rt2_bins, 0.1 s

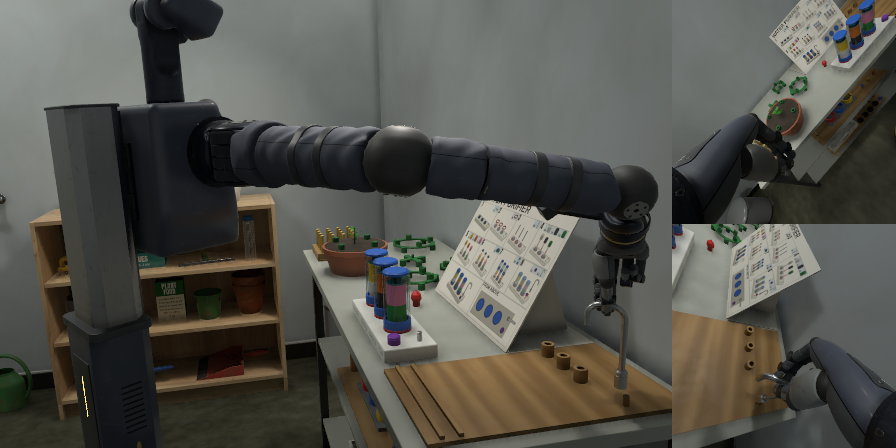R 411 -695 174, 0 0 -100, 90 43 0, 3, tips 15 38 124, 23 56 125, 7 57 125, -10 40 60, -21 40 55. L 479 401 312, 0 0 -100, -64 77 0, 0, tips 15 -42 124, 23 -51 125, 6 -51 125, -10 -41 60, -21 -41 55. Base. Camera -483 -1065 502, 65 73 -20, 74 -67 -5

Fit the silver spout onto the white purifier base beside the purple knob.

0 128 130 130 130 128 140 255 128 128 128 128 128 128 128 128 128 128 129 127 128 128 127 128 128 128 128 128 128 255 128 128 128 128 128 128 128 128 128 128 128 128 128 128 128 128 128 128
